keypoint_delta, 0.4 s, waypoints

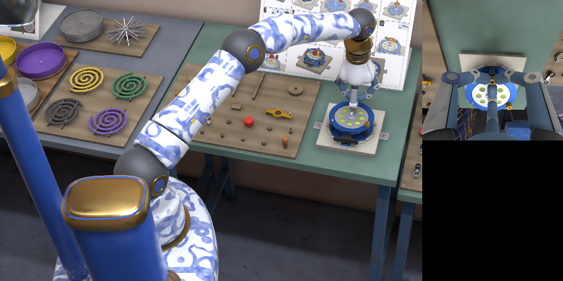R 246 1266 1343, 1 100 1, 70 0 -71, 8, tips 0 -12 132, 10 6 131, -11 6 131. Base. Camera 1317, -7 71 70, 99 10 0

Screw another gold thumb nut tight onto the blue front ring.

R500501501523501497478501498t500503498i494497497m506496496 B500500500
